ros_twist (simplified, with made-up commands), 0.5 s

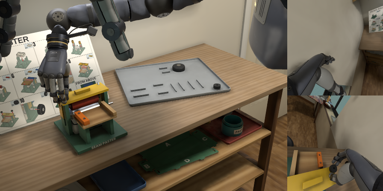R 637 -86 153, 0 1 -100, -3 100 1, 30, tips 15 24 124, 24 69 126, 6 69 126, -10 40 66, -21 39 59. L 397 464 514, 0 0 -100, -100 0 0, 96, tips 15 12 123, 21 -106 124, 4 -106 125, -13 -107 122, -28 -104 102. Base. Camera 282 738 619, 12 -87 -48, -99 -12 -4

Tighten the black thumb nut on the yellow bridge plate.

right_twist: {linear: {x: 0.000, y: 0.000, z: 0.000}, angular: {x: -0.01, y: 0.00, z: -0.05}}
right_gripper: {position: 0.020}
right_thumb: {thumb_x: 0.001, thumb_y: 0.007, thumb_z: 0.000}
right_index: {index_x: 0.000, index_y: -0.014, index_z: -0.001}
right_middle: {middle_x: 0.000, middle_y: -0.011, middle_z: -0.001}
right_ring: {ring_x: 0.000, ring_y: 0.000, ring_z: 0.000}
right_little: {little_x: 0.000, little_y: 0.000, little_z: 0.000}
left_twist: {linear: {x: 0.000, y: 0.000, z: 0.000}, angular: {x: 0.00, y: 0.00, z: 0.00}}
left_gripper: {position: 0.096}
left_thumb: {thumb_x: 0.000, thumb_y: 0.000, thumb_z: 0.000}
left_index: {index_x: 0.000, index_y: 0.000, index_z: 0.000}
left_middle: {middle_x: 0.000, middle_y: 0.000, middle_z: 0.000}
left_ring: {ring_x: 0.000, ring_y: 0.000, ring_z: 0.000}
left_little: {little_x: 0.000, little_y: 0.000, little_z: 0.000}
cmd_vel: {linear: {x: 0.000, y: 0.000}, angular: {z: 0.000}}
